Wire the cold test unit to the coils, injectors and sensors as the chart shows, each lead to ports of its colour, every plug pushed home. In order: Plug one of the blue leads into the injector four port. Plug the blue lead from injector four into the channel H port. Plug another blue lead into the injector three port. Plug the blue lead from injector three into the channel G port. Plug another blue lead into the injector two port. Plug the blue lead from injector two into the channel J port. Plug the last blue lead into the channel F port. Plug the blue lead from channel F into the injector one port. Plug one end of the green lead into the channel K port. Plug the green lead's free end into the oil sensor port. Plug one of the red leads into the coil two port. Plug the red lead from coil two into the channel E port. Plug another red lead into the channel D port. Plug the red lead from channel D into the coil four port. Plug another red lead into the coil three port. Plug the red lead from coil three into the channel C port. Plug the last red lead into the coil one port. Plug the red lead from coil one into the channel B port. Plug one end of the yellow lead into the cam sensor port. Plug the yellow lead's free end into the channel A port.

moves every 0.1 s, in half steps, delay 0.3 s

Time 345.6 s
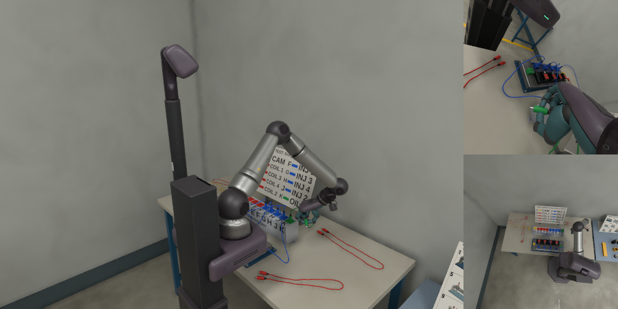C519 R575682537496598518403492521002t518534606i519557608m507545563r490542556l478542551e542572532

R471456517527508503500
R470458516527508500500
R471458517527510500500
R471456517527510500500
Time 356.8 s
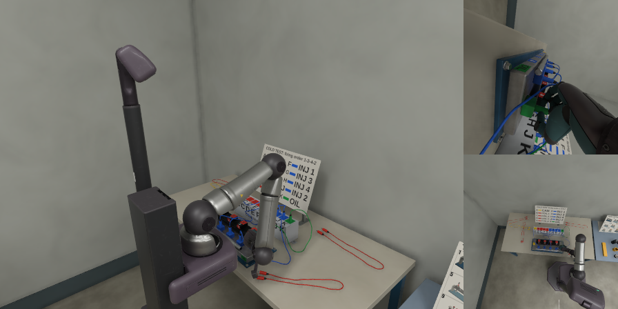C519 R522705538548540578417494555001t517535605i518559607m507544566r490542557l479540552e534600510

R495496493t500497501i500501500r500500501
R492494488l500500501
R486486480
R481476470
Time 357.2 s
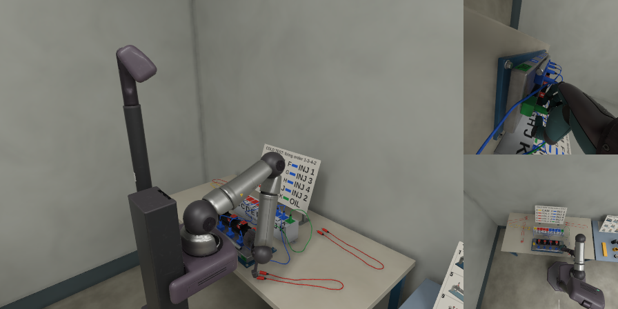C519 R521705538549540577416496555016t517526607i517569608m506543573r490540565l479539559e534600511

R478462464e493476499
R477452463e490466496
R480450471e487460494
R486454480
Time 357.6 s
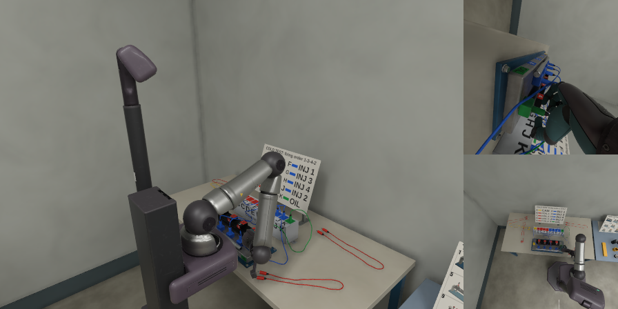C519 R519702535549540577416496555016t517525607i517569608m506544574r490540566l478539560e534598510

R492468488
R495480493
hold
hold
